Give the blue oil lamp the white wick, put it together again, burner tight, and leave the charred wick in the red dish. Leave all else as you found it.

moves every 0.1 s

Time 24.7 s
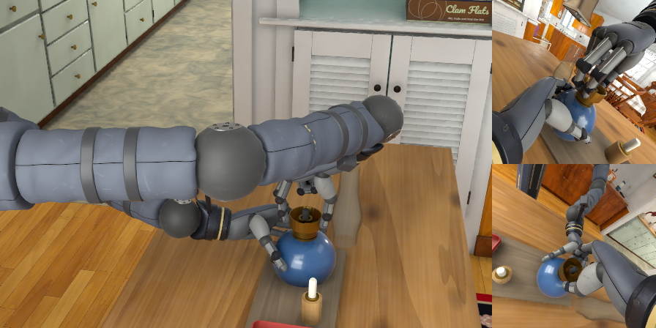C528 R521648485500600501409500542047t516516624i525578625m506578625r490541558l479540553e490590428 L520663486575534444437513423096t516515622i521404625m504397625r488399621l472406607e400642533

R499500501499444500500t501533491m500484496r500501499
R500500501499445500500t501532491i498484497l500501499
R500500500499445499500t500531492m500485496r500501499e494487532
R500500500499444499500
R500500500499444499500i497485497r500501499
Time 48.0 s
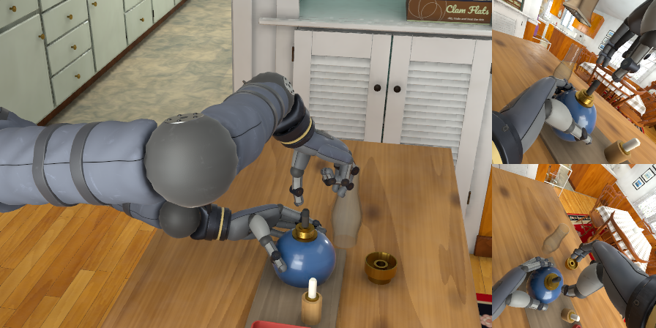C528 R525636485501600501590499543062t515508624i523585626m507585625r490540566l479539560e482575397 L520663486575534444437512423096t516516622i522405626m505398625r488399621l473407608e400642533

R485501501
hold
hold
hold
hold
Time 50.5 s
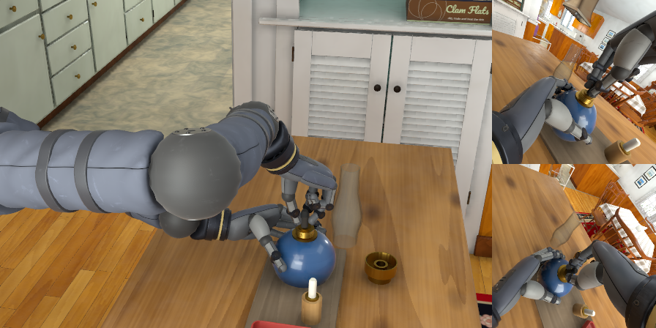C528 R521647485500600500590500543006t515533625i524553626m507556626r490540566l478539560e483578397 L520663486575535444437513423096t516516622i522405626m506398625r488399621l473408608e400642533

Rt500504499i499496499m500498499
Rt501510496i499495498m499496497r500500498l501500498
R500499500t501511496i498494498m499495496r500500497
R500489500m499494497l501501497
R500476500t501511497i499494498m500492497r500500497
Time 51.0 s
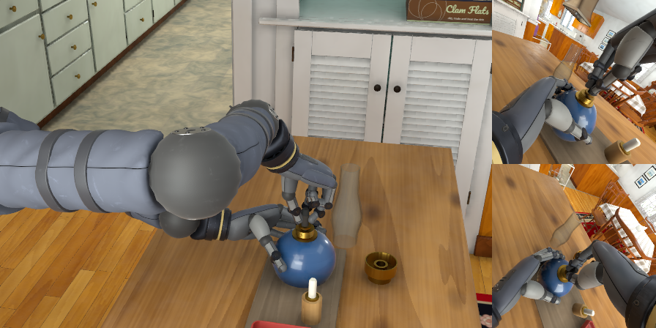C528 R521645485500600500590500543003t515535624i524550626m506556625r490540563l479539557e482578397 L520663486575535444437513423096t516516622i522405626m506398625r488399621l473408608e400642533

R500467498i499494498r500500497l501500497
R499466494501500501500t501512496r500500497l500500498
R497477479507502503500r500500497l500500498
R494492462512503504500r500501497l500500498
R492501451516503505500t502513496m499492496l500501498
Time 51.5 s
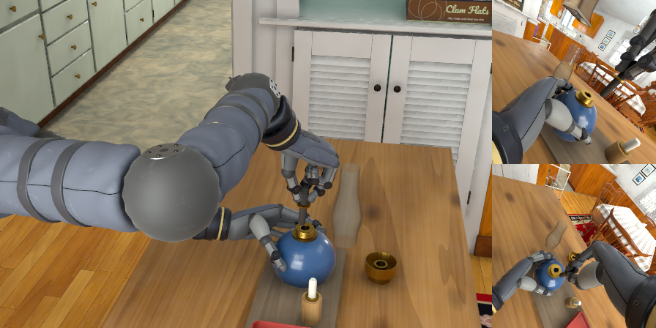C528 R519632479497600507591500541002t515535624i524549625m507555626r490540559l479540554e476580384 L520663486575534444437512423096t516516622i522405626m506398625r488399621l473408608e400642533

R491503449517503506500t502514496m499491496r500501498l500501498
R491506451517504507500t502514495i498494498
R491507453516504506500t502515495m499491495r499501499l500501499
R491511454516504506500r499501499l500501499e448541467 Lm501515500l502502501
R492515457517503506500
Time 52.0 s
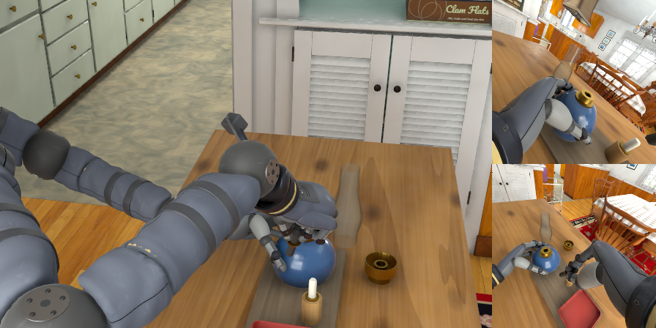C528 R514635452488591540594497534001t516536624i524548625m506555625r490542557l478541552e450602358 L520663486575535444437513423096t516516622i522405626m506398625r488399621l473408608e400642533

R494521462517503506500r500501499
R494526465517504507500 Ll502501500
R495530468517504507500e461529493
R495533471516503506500e466532499
R496533474515503506500e470532503
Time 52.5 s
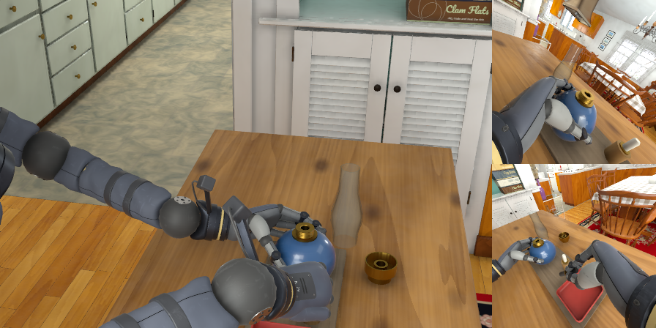C528 R510649434482571568596499527001t516536624i524548625m506555625r490542556l478542551e428619352 L520663486575534444437513423096t516516622i522405626m505398625r488399621l474407608e400642533

R496531477514503505500e476531507
R497526484510502503500e482531511
R498521492505501502500e487537518
R499519497e491542524
R500517500t500515495i498497499m499490495r500501500e493543528
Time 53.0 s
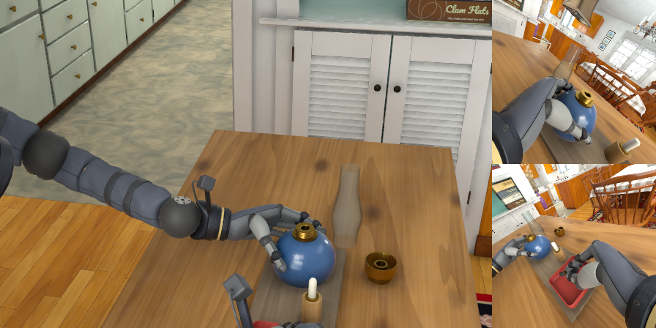C528 R509662427481559579597500524001t516536624i524548625m506555625r490542556l478542551e418638360 L520663486575534444437513423096t516516622i522405626m505398625r488399621l474407608e400642533

R501510501e496527520
R501503500
hold
hold
R500500500t499510497m500493497
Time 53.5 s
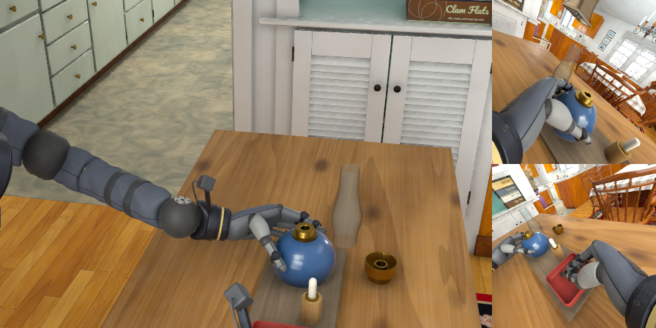C528 R509664428481559578597500524001t516536624i523549625m505555625r490543556l478542551e418645366 L520663486575534444437513423096t516516622i522405626m505398625r488399621l474407608e400642533

Rt500504499i500499500m500497499e500504503
Rt500499500i500501500m500501500
R500498500500499500500t500498500i500503501m500502500
R500490500496499499500t500497500i500505501m500503500
R500482501491500497500t500497499i500504500m500504499e505477482
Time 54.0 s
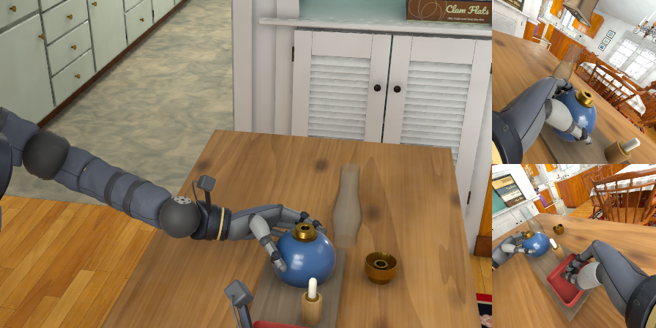C528 R509663427480561577597500524005t516533625i523550626m505558626r490543556l478542551e418645365 L520663486575534444437513423096t516516622i522405626m505398625r488399621l474407608e400642533

R500474502487500496500t500489500i500515500m500512500r500498503l500499501
R500470504484500496500t500488500i501522500m500513500r500499503l501498505
R502473508482500495500t499492500m501510500r500498507l500499504
R505480513482499495500m501504500r500500504l500499503e523473491
R508488519482499496500r500500502l500500502e530475496
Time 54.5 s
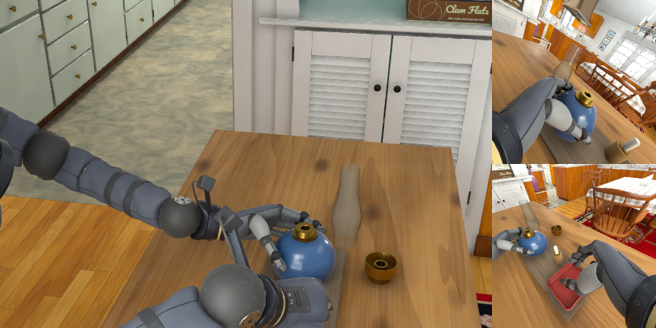C528 R510650430486582555597499525034t515522624i524571625m506571625r490541562l478540555e426628356 L520663486575534444437513423096t516516622i522405626m505398625r488399621l474407608e400642533

R510494522482500496500r500500502e536467497
R510497524482500495500l501500502e539455497
R510499525482499495500e543449502
R510499526482499495500r500500502l500500502e546450511
R510499525482500495500e546455519
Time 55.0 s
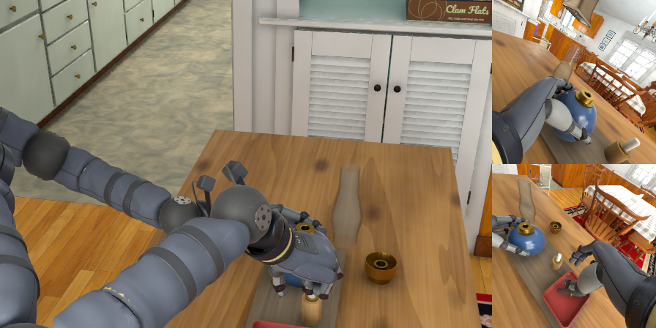C528 R515649442494597524597500526035t515522624i524571625m506572625r490541564l479540558e448605357 L520663486575534444437513423096t516516622i522405626m505398625r488399621l474407608e400642533

R510499525482499495500r500499501e545461526
R509500524483499496500r500499501
R510502522489500497500l501499501
R508505519495500499500 Lt498464506m500515500r502505500l501502501
R505504511
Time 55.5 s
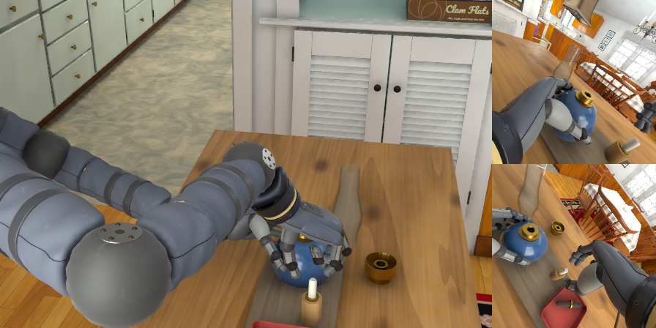C528 R521650453500600500596500527035t515522624i524572625m506572625r490540566l479539560e467590371 L520663486575534444437512423096t516516622i522405626m505398625r488399621l474407608e400642533

hold
hold
hold
hold
hold
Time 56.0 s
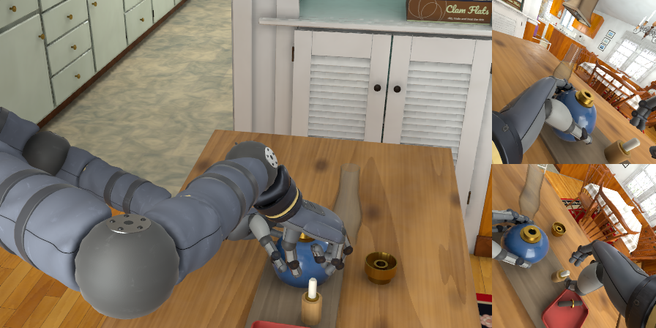C528 R521650454500600500596500527035t515522624i524572625m506572625r490540566l479539560e468589372 L520663486575534444437513423096t516516622i522405626m505398625r489399621l473408608e400642533

hold
hold
R500509499t500504500i500495500m500495500
R500518499 Lm501515500r501506501l502502501
R500522499t500504500i500495500m500495500
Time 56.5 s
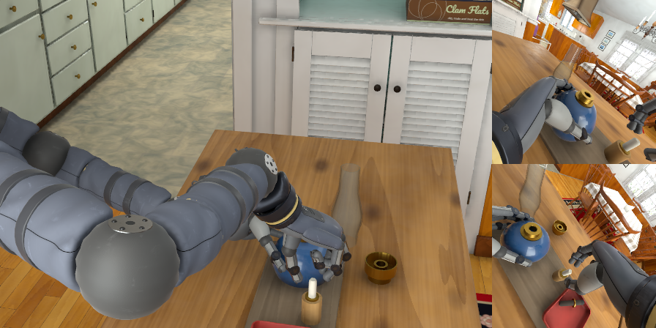C528 R521654454500600500596500527028t515525624i524568625m506568625r490540566l479539560e468590373 L520663486575534444437513423096t516516622i522405626m505398625r489399621l473408608e400642533

R500519499t500504500i500495500m500495500
R500511499i500495500m500495500 Lr500506501l502501500
Rt500503500i500495500m500495500
Rt500504500i500494500m500494500
Rt500504500i500494500m500494500
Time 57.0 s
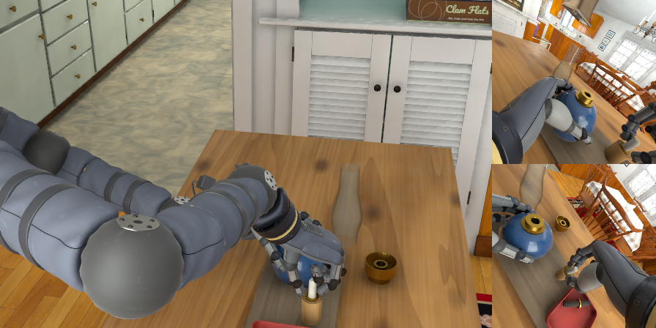C528 R521659453500600500596500527016t515529624i524560626m506560626r490540566l479539560e469590373 L520663486575534444437513423096t516516622i522405626m505398625r489400621l474407608e400642533

Rt500504500i500494500m500494500
Rt500504501i500494500m500494500
Rt500504500i500494499m500494499
Rt500505500i500497499m500499499
R500501500t500505498i499497499m500497498
